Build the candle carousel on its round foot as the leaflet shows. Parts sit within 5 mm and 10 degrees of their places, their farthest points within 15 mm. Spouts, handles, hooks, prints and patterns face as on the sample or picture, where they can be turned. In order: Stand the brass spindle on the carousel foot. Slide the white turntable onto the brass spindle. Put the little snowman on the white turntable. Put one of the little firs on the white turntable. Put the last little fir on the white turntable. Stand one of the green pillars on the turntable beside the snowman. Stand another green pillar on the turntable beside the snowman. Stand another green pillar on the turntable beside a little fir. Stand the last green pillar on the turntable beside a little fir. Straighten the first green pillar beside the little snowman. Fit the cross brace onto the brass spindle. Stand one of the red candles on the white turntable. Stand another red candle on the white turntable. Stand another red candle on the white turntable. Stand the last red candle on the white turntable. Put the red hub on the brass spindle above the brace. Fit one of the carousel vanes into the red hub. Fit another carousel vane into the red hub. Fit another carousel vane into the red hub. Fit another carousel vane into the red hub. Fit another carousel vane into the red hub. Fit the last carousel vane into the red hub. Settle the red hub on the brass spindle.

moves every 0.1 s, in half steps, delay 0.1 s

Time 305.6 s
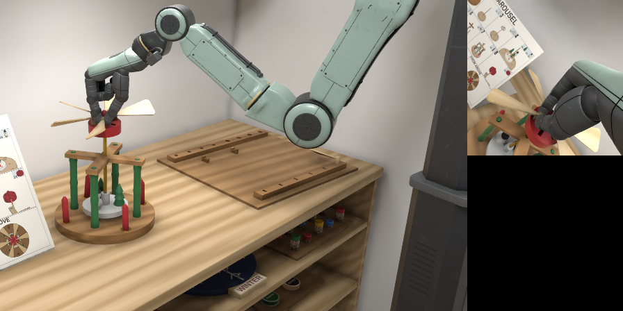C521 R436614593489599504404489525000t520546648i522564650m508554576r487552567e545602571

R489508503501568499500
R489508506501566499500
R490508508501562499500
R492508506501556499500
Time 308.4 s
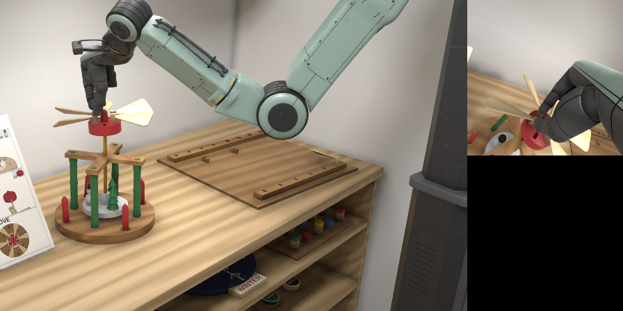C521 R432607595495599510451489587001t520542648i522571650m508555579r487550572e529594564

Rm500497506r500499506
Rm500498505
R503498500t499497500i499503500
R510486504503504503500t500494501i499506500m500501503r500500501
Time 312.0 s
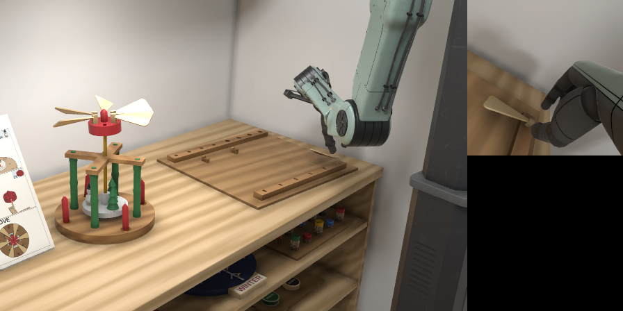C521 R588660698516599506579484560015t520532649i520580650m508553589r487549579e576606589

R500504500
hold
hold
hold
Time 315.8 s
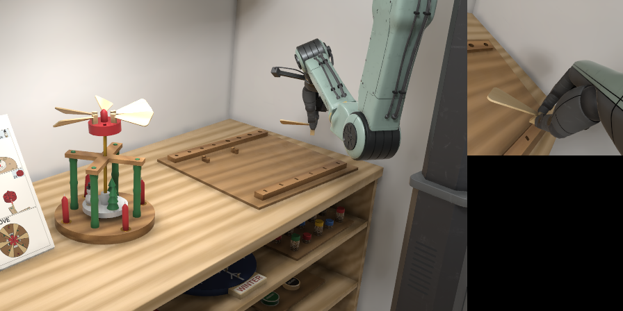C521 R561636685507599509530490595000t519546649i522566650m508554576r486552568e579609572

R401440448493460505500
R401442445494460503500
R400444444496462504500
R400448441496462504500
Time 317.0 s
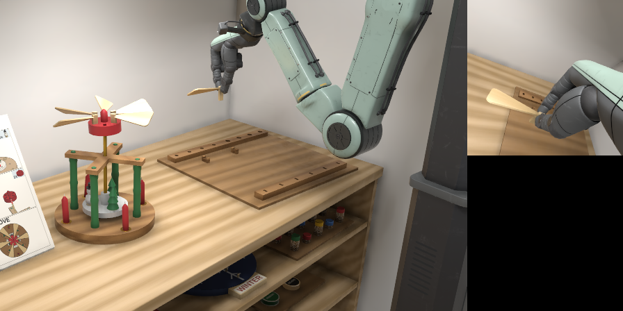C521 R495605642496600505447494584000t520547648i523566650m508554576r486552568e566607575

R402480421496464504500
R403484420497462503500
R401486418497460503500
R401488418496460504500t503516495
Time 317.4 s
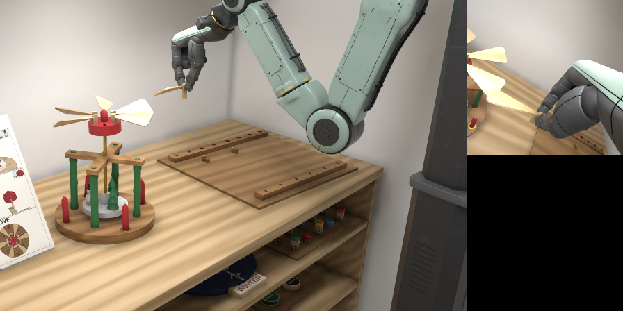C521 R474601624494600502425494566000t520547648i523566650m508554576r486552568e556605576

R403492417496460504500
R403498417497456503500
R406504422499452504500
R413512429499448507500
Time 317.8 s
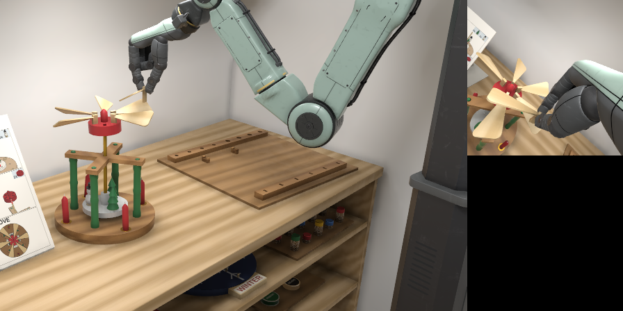C521 R452600605492600499408493538000t520547649i523566650m508554576r486552568e546602576

R434524445500450506500
R454530464502454507500
R474532481503466506500
R487528494503480503500
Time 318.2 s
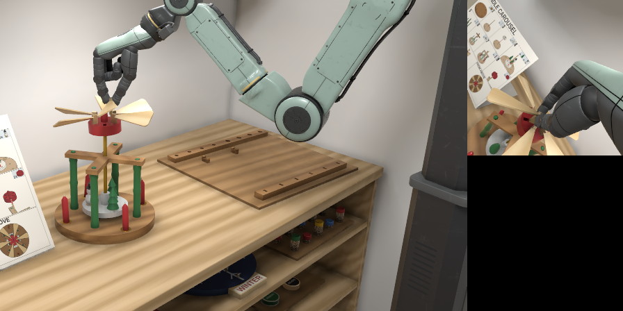C521 R439605594489599498401489502000t520547649i523566650m508554576r486552568e542600577

R496516499501490501500
Rt503513495i501487495m500500499
Rt503508497i500492497r500500499
Rt502506498i500494498
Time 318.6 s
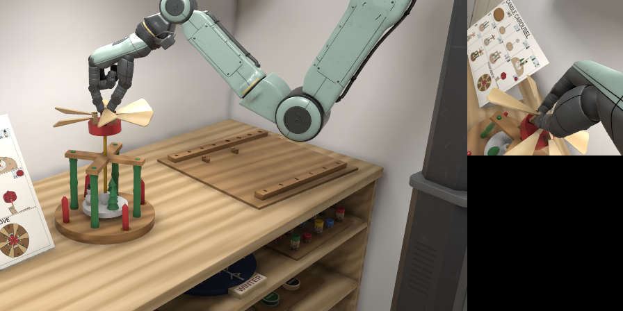C521 R438608594489599499401489495000t520547649i522566650m508554576r486552568e543600577

R497502500t502507498
R493504499504502493500
R490504496508504485500r500500501
R491500498507504490500t502509498i501493498
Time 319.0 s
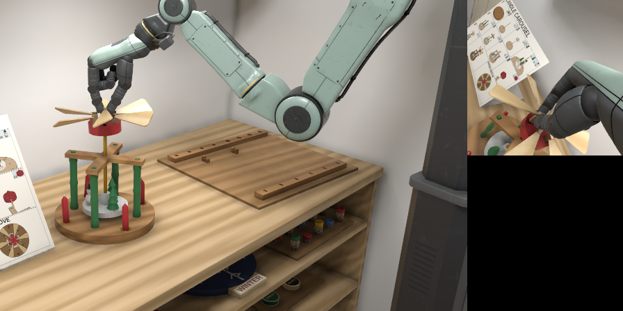C521 R437608594492600500400492496000t520546649i522566650m508554575r486552567e540599577

R497502500504502496500t502508498
R500506500
R503510500m500500501
hold
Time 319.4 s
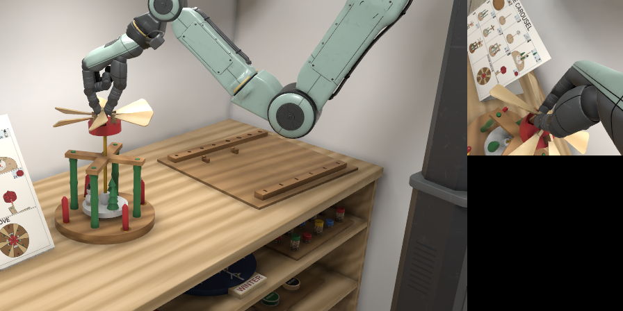C521 R437610594496600503400496497000t520546649i522567650m508554575r486552568e539599576

hold
R499504501t501509497i501491497
Rt502510496i502489496
Rt502512496i502488496
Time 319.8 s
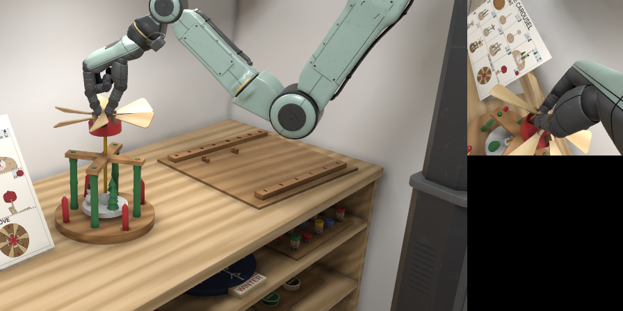C521 R437610594496600503400496497000t520547649i522567650m508554576r486552568e539599576

Rt502514495i502486495
Rt502515495i503485495m500500499
R500504500t502516495i503484494
R500502500
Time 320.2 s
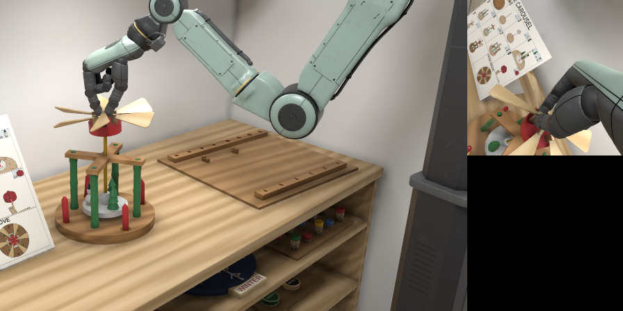C521 R437610594496600503400496497000t520547648i523566650m508554576r486552568e539599576

R500496500
R500490500
Rt501511496i501490496r500500499
Rt501507498i500494498
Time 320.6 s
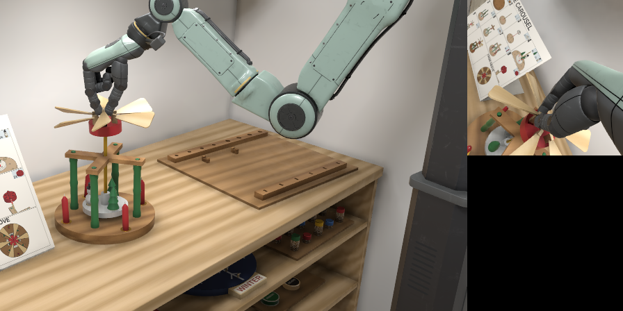C521 R437609594496600503400496497000t520547649i523566650m508554575r486552568e539599576

hold
hold
R500500500501494499500r500500501
R501502499504488498500
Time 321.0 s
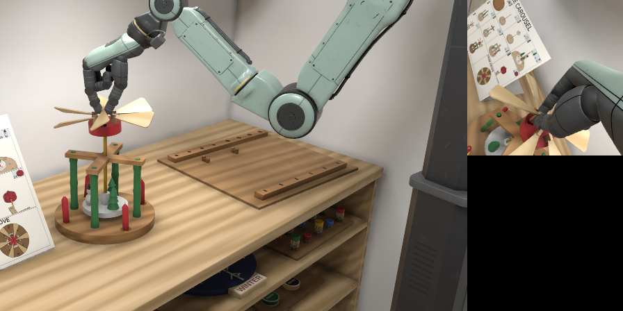C521 R437609594496600503400496497000t520546649i522567650m508554575r486552567e538598577

R500504497504486498500
R500504497504488498500
R501502499
R501502499500498500500
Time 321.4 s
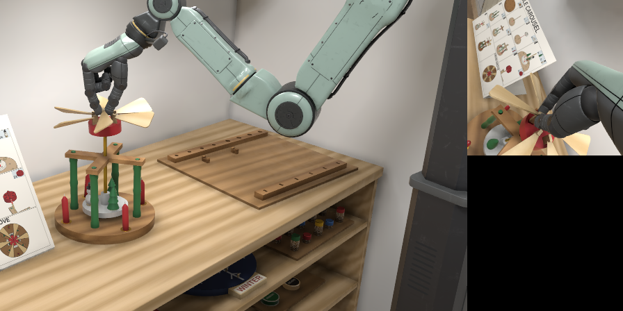C521 R437609594497600506401498487000t520546649i522567650m508554575r486552568e538598577

R500504500
R501506501
hold
R500502500
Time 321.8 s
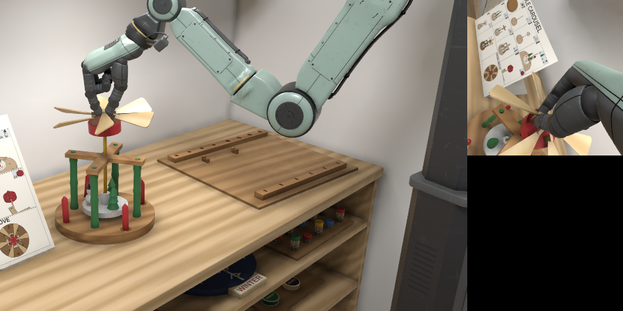C521 R437610594497600506401498487000t520546649i522567650m508554575r486552568e538598577

hold
R500502500
hold
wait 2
R503506500499500507500t501510497i502489496m500500501
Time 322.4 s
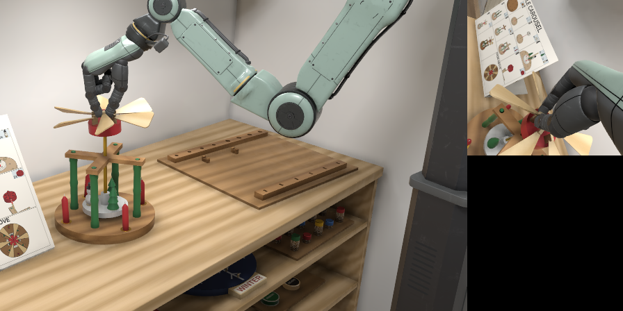C521 R437610594497600506401497487000t520546649i522567650m508554575r486552568e538598577

R506510500499500513500t501511496i502488495
R506514500500500508500t501513496i502487495
R504518501t502516494i503485494
R500522503t502518493i503482493
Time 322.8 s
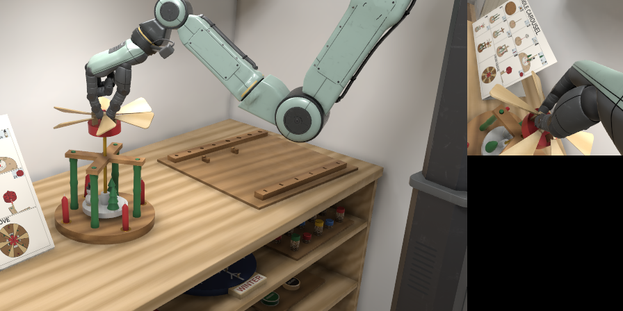C521 R438612593491599506401491487000t520547649i522566650m508554576r486552568e543601576

R497524503500500500500t502520492i503480491m500500499
R499520501t502522491i504477490
R501516501t503524490i505475489
R501516501
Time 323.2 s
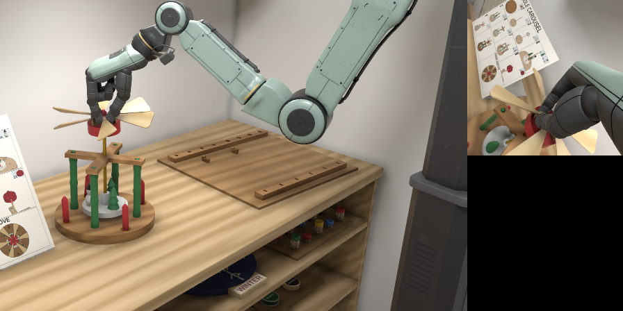C521 R438614594490599506401491487000t519548648i522566650m508554576r486552568e544601575

hold
R499510501494500497500
R500504500488502495500
R499504501491512498500
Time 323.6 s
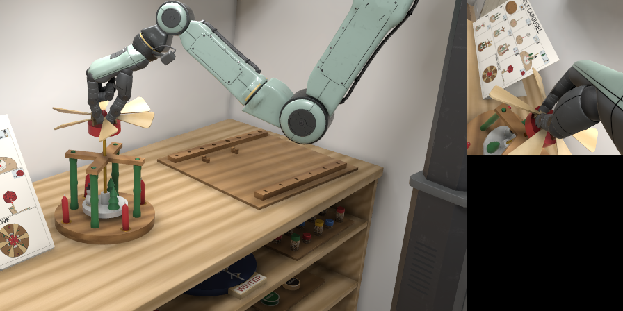C521 R438614593491600503401491487000t519548648i522566650m508554575r486552568e544601576

R497506500496524499500
R494506497499538499500
R491506498500550500500
R489506501500558500500
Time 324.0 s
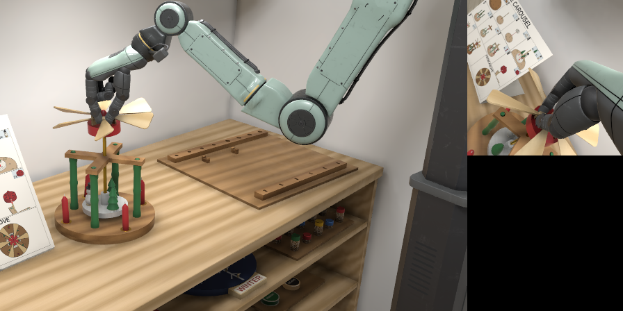C521 R437614593492600501401492510000t518548648i522566650m508554575r486552568e544601573

R487506502501564499500
R486506503501568499500
R487506505501568499500
R490506505501562499500t506523491
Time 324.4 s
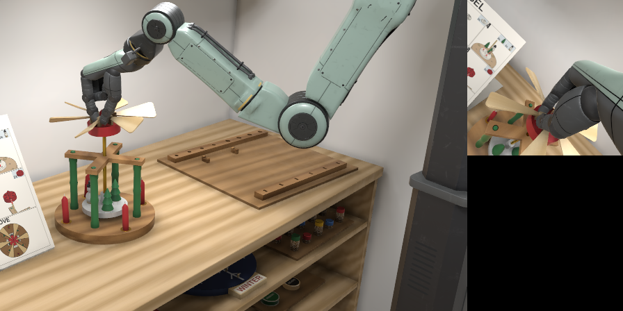C521 R435614594494600505417492555000t518548648i522566650m508554575r486552568e540600568

R492506506503554500500
R493506505501542499500
R496504504501532499500
R499500504500518500500
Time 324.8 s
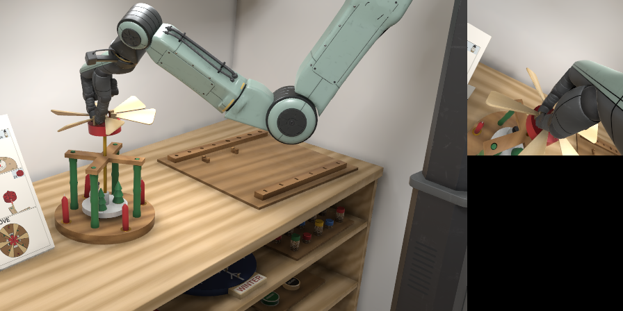C521 R433614595496600507443492582000t519548648i522566650m508554575r486552568e533597565

R499496501500506500500
Rt505521492i504477490r500500499
Rt504514495i502485494
Rt503510497i501488496
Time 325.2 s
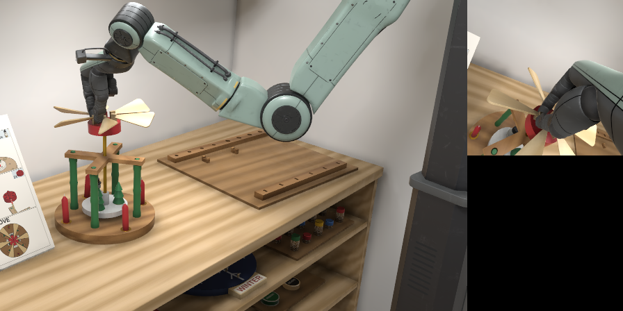C521 R433614595497600508447492584000t520547648i525566650m508554575r486552567e532596565

hold
Ri502489496
hold
hold
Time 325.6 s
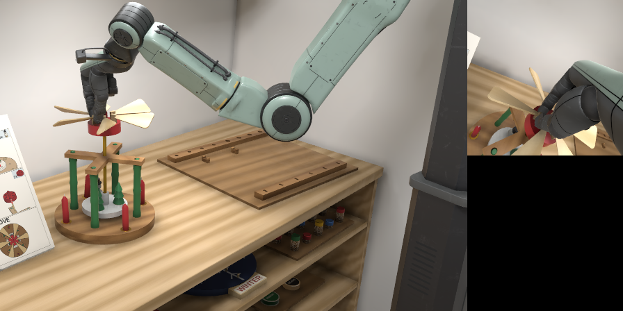C521 R433614595497600508447492584000t520546649i522566650m508554575r486552567e532596565

R500504500
R500508500500498500500
R504508498500488500500
R506506497500476500500t503513496i502487495
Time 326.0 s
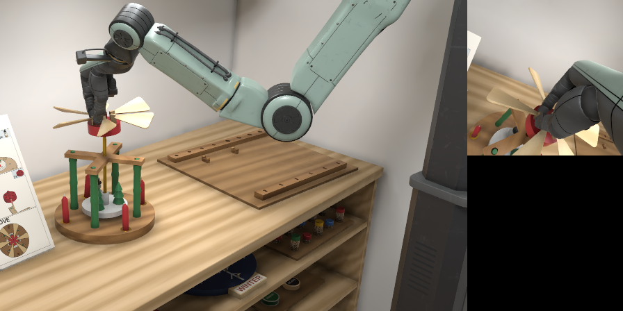C521 R433614595496600508444491582000t520546649i522566650m508554575r486552567e533597565

R506506497500464500500t503515495i502485494
R507506498500454500500t504518494i503482493
R511506497499446499500t504521493i504480492
R511506497499440499500t504523491i504478490
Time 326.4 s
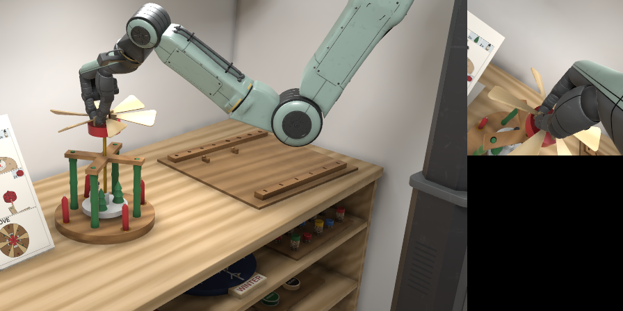C521 R434614594494600506420492559000t521547649i523566650m508554575r486552567e540600568

R513506498500438500500t504525490i504474488
R511506499500438500500t503524490
R510506501499444501500
R509506502497452500500i504475489
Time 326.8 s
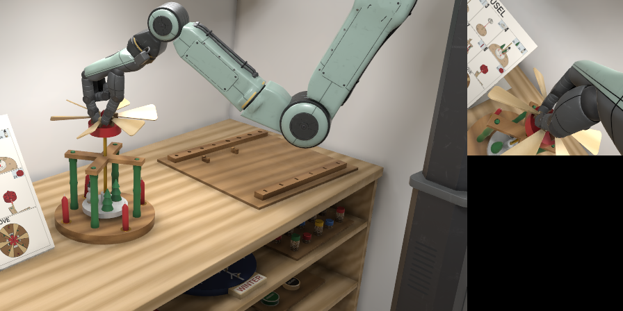C521 R436614593492600503402491518000t520548648i522566650m508554575r486552567e544602572

R509506502499460499500
R504504501500472500500
R497500503500486500500i503474488
R493496505499498499500
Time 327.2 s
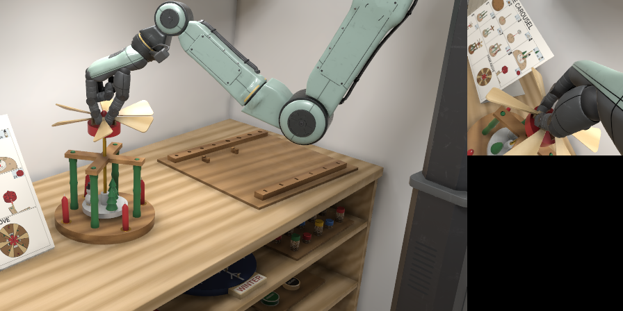C521 R437614593491600501400492497000t521548648i524566650m508554575r486552567e544601575

R493496502499510499500
R493498499500524500500t504517494i503482493
R493498499501536501500t503510497i502489496
R493498499501546501500t503511496i502487495
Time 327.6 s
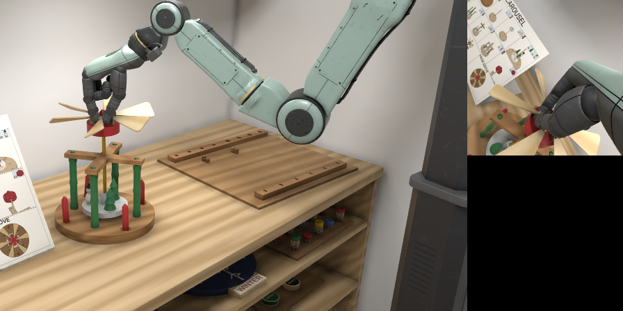C521 R436614593492600502401492514000t520547649i522566650m508554575r486552567e543601573

R492500500500554500500t504515495i503484494
R489500501500558500500t503518494i503482493
R489500503501560501500t504521492i504480491
R490500505503560500500t504523491i504477490
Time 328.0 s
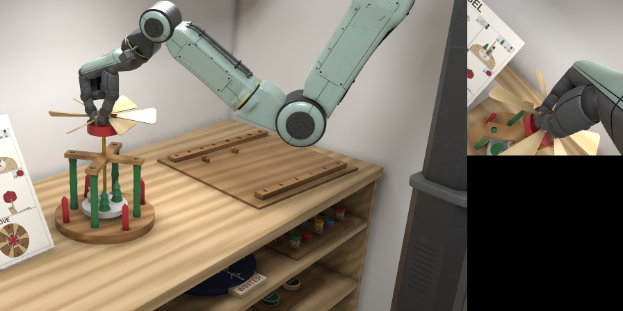C521 R434614594493600505417492555000t520547649i523566650m508554575r486552567e540600569

R490498505501556499500t504525489i504475488
R490498505500548500500i502475488
R493498505500538500500
R497498503501526499500t505525490
